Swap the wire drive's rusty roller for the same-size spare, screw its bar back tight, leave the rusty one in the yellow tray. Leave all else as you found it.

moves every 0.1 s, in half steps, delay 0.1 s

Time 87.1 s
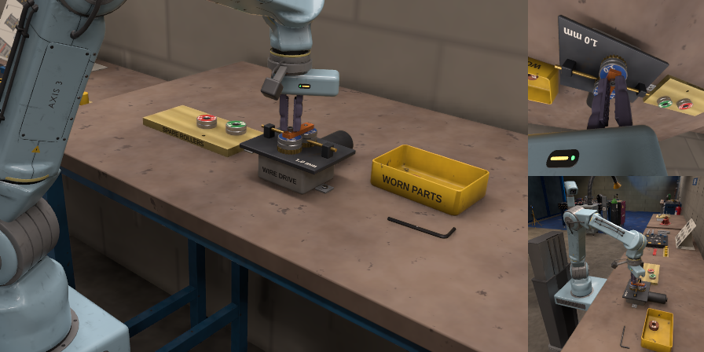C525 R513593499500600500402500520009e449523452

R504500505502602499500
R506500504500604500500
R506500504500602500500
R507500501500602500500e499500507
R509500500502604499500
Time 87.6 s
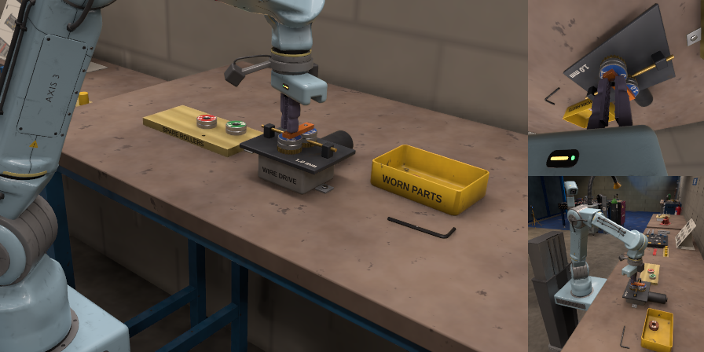C525 R513593500500600500461500592009e447522457

R508500499502602499500
R508500499500604500500
R507500497500604500500
R506500495500604500500
R506500493500602500500
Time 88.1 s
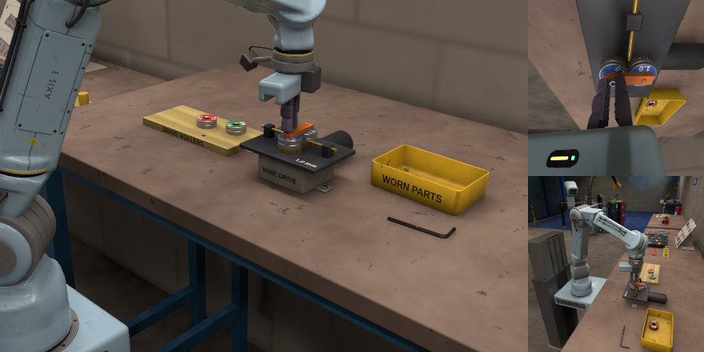C525 R514593501500600500555500583009e446522460

R506500493500604500500
R505500491500604500500e499500503
R503500492500604500500
R502500490500602500500
R500500491500604500500
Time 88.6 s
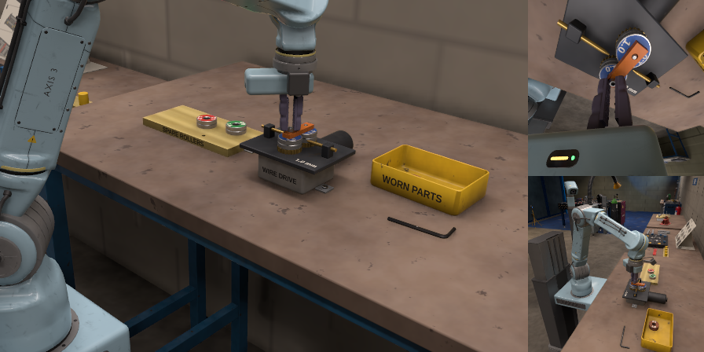C525 R515593500500600500599500511009e445522462

R499500492500604500500
R497500493500604500500
R497500493502602499500
R495500494502596499500
R496500495501560502500
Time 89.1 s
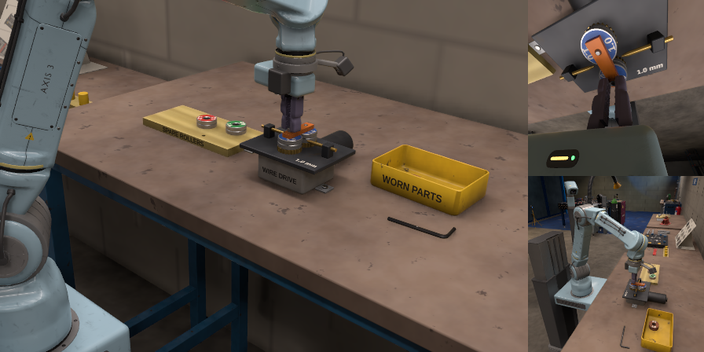C525 R515593499500600500565500424009e443521465

hold
hold
hold
R501500497498458501510
R501500497498414501506e509502487
